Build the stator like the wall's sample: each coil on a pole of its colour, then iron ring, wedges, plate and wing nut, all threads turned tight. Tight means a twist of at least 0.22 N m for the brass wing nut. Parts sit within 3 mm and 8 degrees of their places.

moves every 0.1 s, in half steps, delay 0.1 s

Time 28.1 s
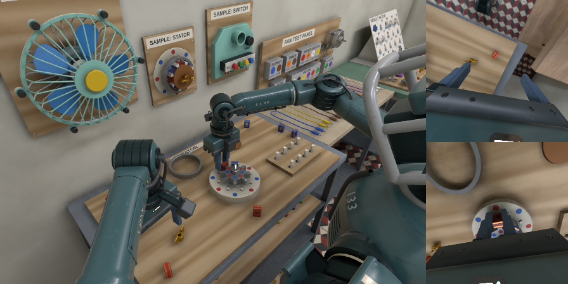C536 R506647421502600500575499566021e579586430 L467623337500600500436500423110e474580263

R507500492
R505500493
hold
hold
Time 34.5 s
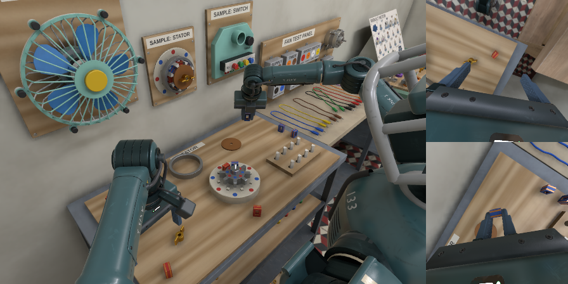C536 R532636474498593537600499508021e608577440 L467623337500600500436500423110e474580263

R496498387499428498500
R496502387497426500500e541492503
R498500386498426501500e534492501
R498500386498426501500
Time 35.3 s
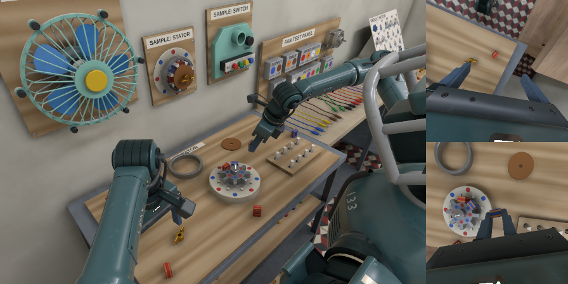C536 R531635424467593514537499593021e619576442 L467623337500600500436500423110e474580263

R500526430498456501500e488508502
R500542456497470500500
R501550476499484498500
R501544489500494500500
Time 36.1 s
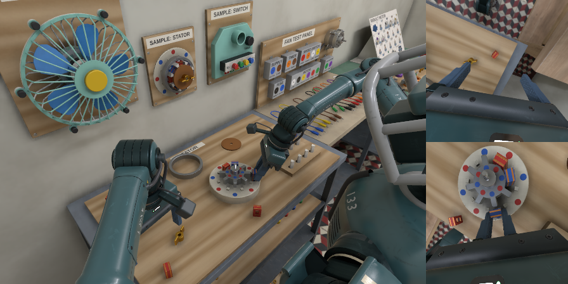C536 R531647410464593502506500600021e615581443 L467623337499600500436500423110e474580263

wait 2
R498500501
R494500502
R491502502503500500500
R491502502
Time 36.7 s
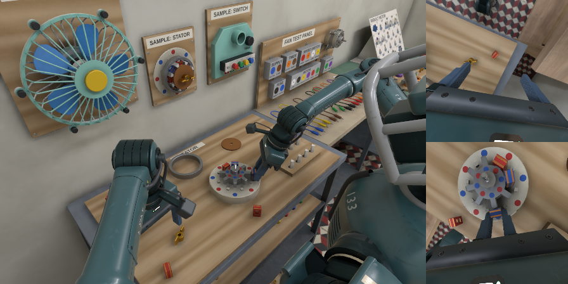C536 R531647410464593503506499600021e614581443 L468623337499600500436500423110e474580263

R491502502
R490502500
R487502500
R488502502
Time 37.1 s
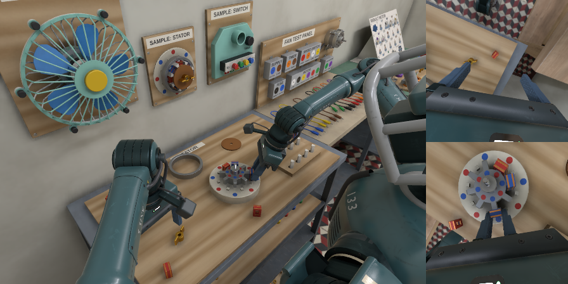C536 R528647410464593503506499600021e613581443 L468623337499600500436500423110e474580263

R490502500
R488502502
R488502502
R490502500
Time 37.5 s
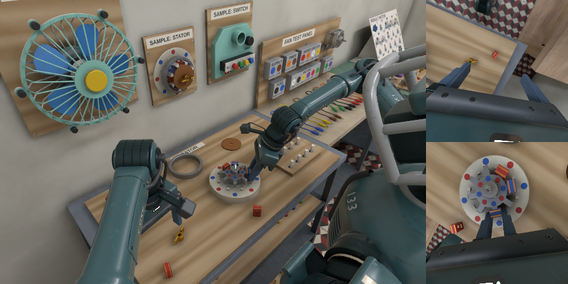C536 R526647410464593503506499600021e611581443 L468623337499600500436500423110e474580263

hold
R498502501
hold
R500502500
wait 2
R500502500500500500510
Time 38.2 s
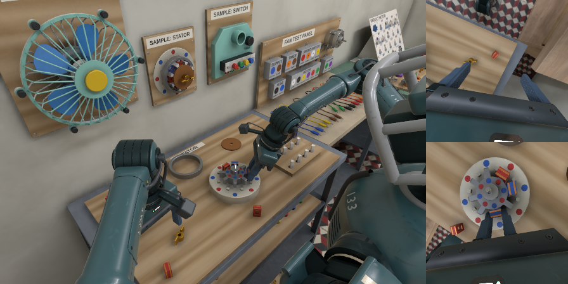C536 R526647410464593504506499600021e610581443 L468623337499600500436500423110e474580263

R500502500500500500503
hold
hold
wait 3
R498490501 L500506500500492500460
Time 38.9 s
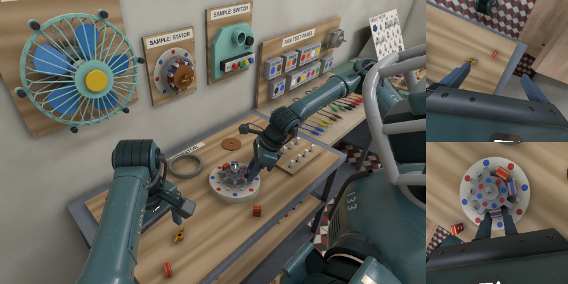C536 R526648410464593503506499600024e610581443 L467623337500600500436500423110e474580263

R501478502 L500512500500480500460e494516499
R504466502 L500524500500462500460
R509460505499504498500 L499534498500446500460
R525466515499512496500 L499544498500428500460
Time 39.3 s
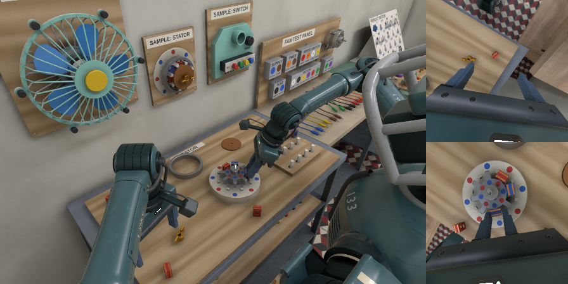C536 R527642411464593504507499600024e613579442 L467627337499600500454500411087e473584263

R545476528499518493500e540480499 L500550500500418500460
R566482540498526488500e556484499 L502550499500418500460e495522497
R582482550496532485500e567492500 L502546499498424501468e493532498
R590482553496536485500e576498498 L500538500500440500500
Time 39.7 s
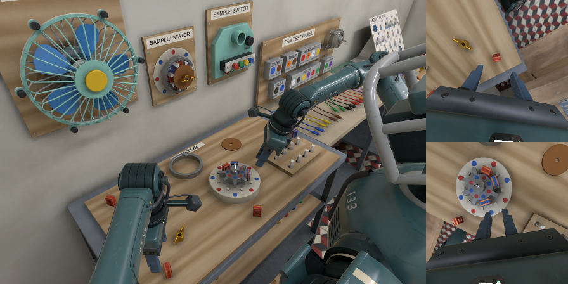C536 R538636417471595508523499597024e625576442 L467638337499600500512500401051e471589262

R594480553495538484500e577500497 L500530500500458500500
R595480554495538484500e577506494 L500526500500478500500
R595480554493538485500e578512491 L500522500500492500500
R597480553491538486500e575518488 L502514499
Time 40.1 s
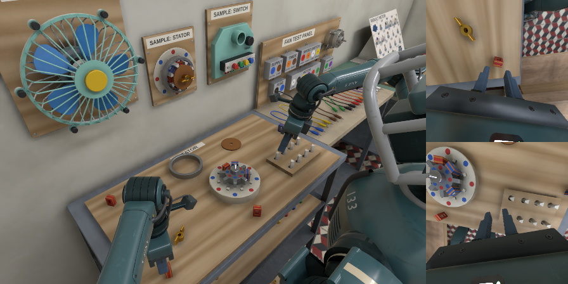C536 R559632429484598510550499587024e643577441 L467645337500600500538500408032e471591262

R594480553491538486500e571520486
R594480553490538488500
R589480549490538488500
R578482542491532489500
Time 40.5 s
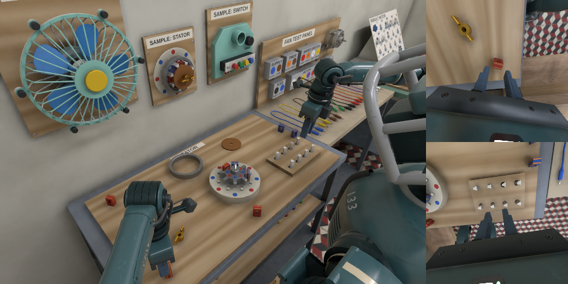C536 R582627441496600504575500566024e658583437 L468646337500600500539500408032e471591262

R563486534492526491500
R543490524495518494500
R525494515497510497500
R511498507499504498500
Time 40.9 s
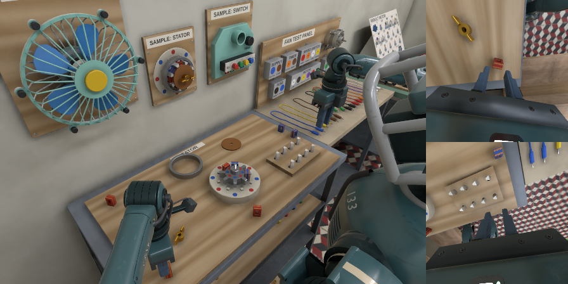C536 R592625446501600500583499556024e664587436 L467646337500600500539500408032e471591262

hold
R500500500
hold
hold
L497508500
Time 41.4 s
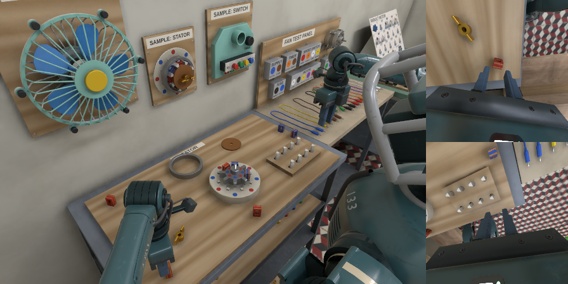C536 R593624447501600500584499555024e664587436 L467646337500600500539500408032e471591262

L496516498
L496528498500502500500e497518500
L499536498e496524498
L499532498
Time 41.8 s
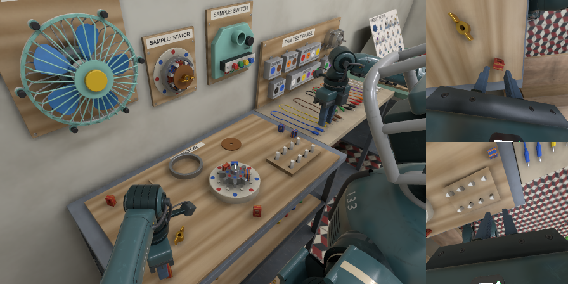C536 R593624447501600500584499555024e664587436 L467651336500600500538500407032e471594262

L500520500
hold
L500502500
hold
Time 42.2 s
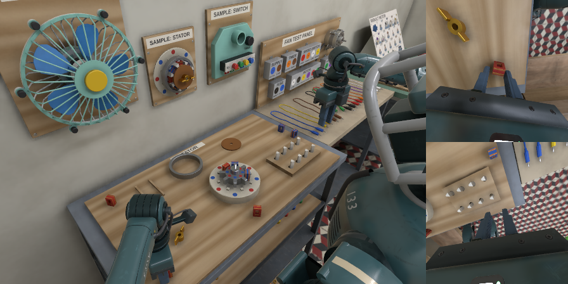C536 R593624447501600500584499555024e664587436 L467654336500600500538500407032e470595262

hold
L500500500500500500468
hold
hold
hold
